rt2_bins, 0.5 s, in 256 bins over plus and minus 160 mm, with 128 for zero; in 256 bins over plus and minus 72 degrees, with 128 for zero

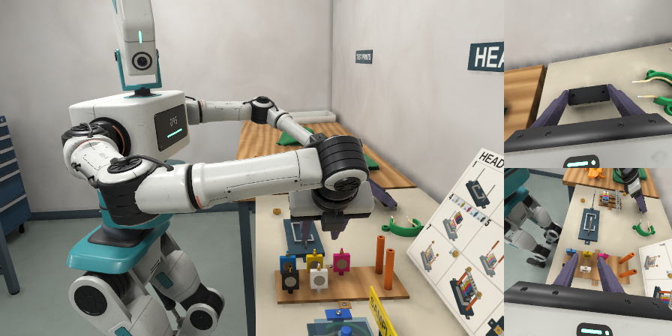R 543 -263 150, -12 65 -76, 98 18 0, 48. L 754 224 29, 77 11 -63, 15 -99 0, 95. Base. Camera 544 -896 489, -19 93 -30, 98 18 -6

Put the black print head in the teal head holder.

0 128 128 128 128 128 128 160 121 121 149 128 128 128 85 128 128 128
